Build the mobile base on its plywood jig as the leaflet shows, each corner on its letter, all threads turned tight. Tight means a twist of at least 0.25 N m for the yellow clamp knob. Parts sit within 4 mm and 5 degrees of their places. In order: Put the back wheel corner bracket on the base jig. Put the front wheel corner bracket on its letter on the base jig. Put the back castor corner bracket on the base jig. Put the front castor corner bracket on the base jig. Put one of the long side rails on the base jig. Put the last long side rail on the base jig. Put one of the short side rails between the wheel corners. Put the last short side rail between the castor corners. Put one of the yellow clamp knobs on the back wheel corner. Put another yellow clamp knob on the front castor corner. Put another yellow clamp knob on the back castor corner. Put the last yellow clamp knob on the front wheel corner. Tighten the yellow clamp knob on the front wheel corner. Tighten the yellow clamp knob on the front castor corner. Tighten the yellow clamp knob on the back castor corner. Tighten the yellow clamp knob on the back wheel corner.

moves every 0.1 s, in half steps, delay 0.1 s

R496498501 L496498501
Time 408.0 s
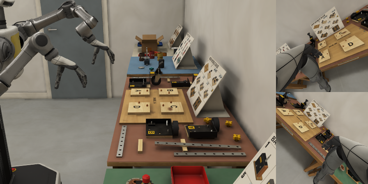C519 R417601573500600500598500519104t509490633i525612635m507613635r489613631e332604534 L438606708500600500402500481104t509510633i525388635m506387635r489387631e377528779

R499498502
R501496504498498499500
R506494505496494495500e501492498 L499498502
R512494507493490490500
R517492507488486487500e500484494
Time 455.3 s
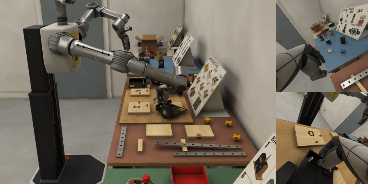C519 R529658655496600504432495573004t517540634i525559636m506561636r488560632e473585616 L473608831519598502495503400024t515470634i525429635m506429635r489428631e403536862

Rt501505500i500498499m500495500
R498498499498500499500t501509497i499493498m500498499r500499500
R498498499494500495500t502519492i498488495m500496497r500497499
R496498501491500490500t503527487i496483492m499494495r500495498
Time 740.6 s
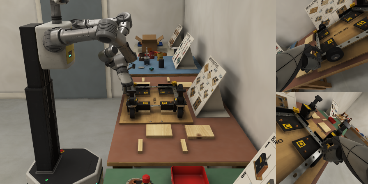C519 R479652672500600500532500405000t527585601i532618631m506543571r489541563e454548633 L467652737500600500401500485000t527415602i533382631m506457570r489459563e469552796

R505498455 L471498542
R484498448i498502500 L488500556i497500500
R462498464 L511498551i499498499
R445498485e490494486 L536498541i497497499
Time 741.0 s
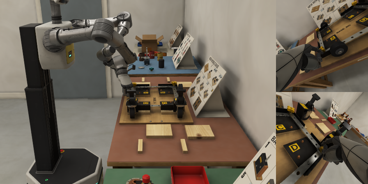C519 R479652663500600501532501405000t527585601i533616632m506543571r489541563e450547627 L463652745500600500401500486000t527415602i534386633m506457570r489459563e469551801

R445498512i497502499 L551498516i497495498
R455498537i493502499 L555500488i498489496
R473498550i488494503 L538498461i502487496
R500498554i487487507 L510496449i503494498
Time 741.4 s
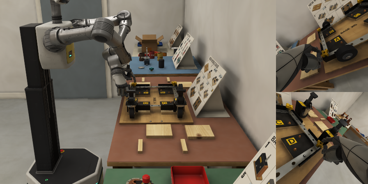C519 R470652668500600500533500406000t527585601i533629626m506543571r489541563e451546629 L473653746499600501401500484000t527415602i524388633m506457570r489459563e469549806

R529502541i493488505 L487496443
R551504516i497488505 L466496452i513492497
R551502495i501491503 L456492459i518496499
R536492489i501499501 L457484463i521501501
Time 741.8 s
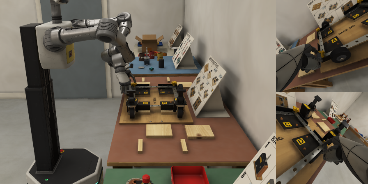C519 R478652673500600499532499405000t527585601i526616632m506543571r489541563e455548634 L469653741499600500402499480000t527415602i515372626m506457570r489459563e469552800

R516480491i504503499 L469474468i524508505
R503472495 L482472481i520514507
R497466503 L506472500i503508503
R495462510 L528472510i495505502
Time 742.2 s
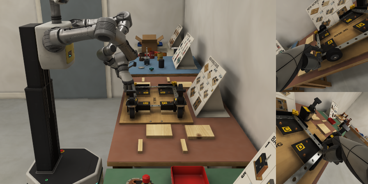C519 R481648671500600501532501405000t527585601i530618631m506543571r489541563e453546632 L465649735500600500401500484000t527415602i538378630m506457570r489459563e469550795

R493468511 L540474513i493502501
R495484504 L539476511
L526482504
R498498499 L513490502
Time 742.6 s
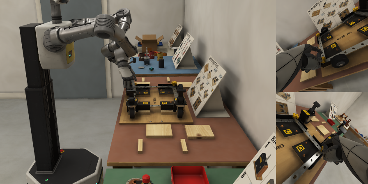C519 R480643672500600500532500405000t527585602i531618631m506543571r489541563e452542632 L473644738500600500401500485000t527415602i531381631m506457570r489459563e468545801

hold
hold
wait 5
L496500501
hold
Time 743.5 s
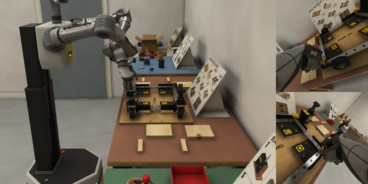C519 R480643672500600500532500405000t527585602i531618631m506543571r489541563e452542632 L474643738500600500401500485000t527415602i531381631m506457570r489459563e468544802

hold
L498498501
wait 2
Lt500501502m500500499
Lt497512514i498501502m500502510
Lt490542531i496504503m500494536r500499502
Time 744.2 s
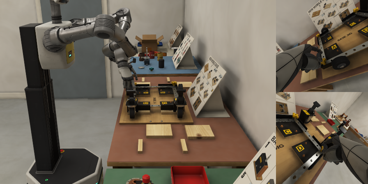C519 R480643672500600500532500405000t527585602i531618631m506543571r489541563e452542632 L473643738500600500401500485000t527415603i531381631m505457570r489459563e468544802

Lt485572532i495507504m500461560r500499505
Lt486574519i496506502m501439554r501499505
Lt490557503m501444529r501499505
Lt495531496m501468505r500498504
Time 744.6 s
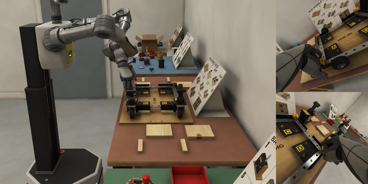C519 R480643672500600500532500405000t527585601i531618631m506543571r489541563e452542632 L473643738500600500401500485083t511495636i526388635m506405635r490458569e468544802

Lt498515497m501482500
hold
Rt500500501
Rt498494508i500499501m500499503
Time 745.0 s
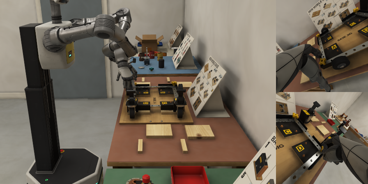C519 R480643672500600500532500405000t527585602i531618631m506543571r489541563e452542632 L473643738500600500401500485104t509510633i525388635m507387635r489457571e468544802

Rt494476523i498498502m500500523r500500502
Rt486436534i496493504m500527555r500501504
Rt485424526i495493504m501562560r500501505
Rt488435510i497496502r500501505
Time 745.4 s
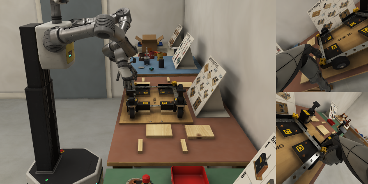C519 R480643672500600500532500405020t518547632i528615634m505551611r489541566e452542632 L473643738500600500401500485104t509510633i525388635m507387635r489457571e468544802

Rt494460497m501540511r500502504
Rt497479496m501520500r500502503
hold
hold
